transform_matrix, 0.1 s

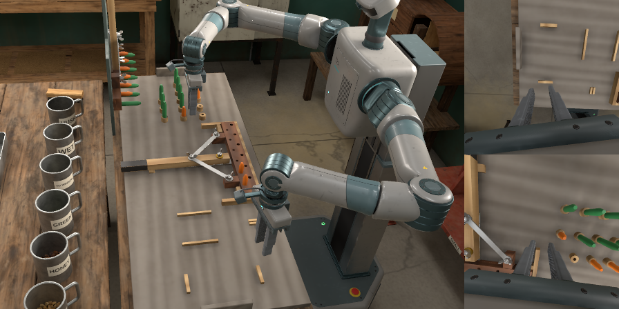R 594 -218 108, 0 0 -100, 0 -100 0, 30. L 517 514 180, 0 -1 -100, 19 -98 1, 34. Base. Camera 861 1321 1204, -21 -74 -64, -97 21 8
right matrix: 1.000 -0.003 -0.004 0.594 -0.003 -1.000 0.005 -0.218 -0.004 -0.005 -1.000 0.108; gripper: 0.030
left matrix: 0.982 0.189 0.000 0.517 0.189 -0.982 -0.007 0.514 -0.001 0.007 -1.000 0.180; gripper: 0.034
base: 0.000 0.000 0.000

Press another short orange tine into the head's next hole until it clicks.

right matrix: 1.000 -0.004 0.000 0.615 -0.004 -1.000 0.000 -0.271 0.000 0.000 -1.000 0.101
left matrix: 0.982 0.189 0.000 0.517 0.189 -0.982 -0.005 0.514 -0.001 0.005 -1.000 0.180
